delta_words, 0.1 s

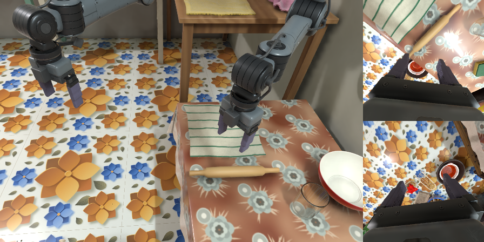R -315 455 544, 0 100 0, 91 0 -42, 94. L 163 501 446, 0 100 0, 63 0 -78, 70. Base. Camera 698, 3 70 71, 100 -4 0

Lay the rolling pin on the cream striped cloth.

R right 0 L right 13 down 25 away 3 cw 8 B500500500
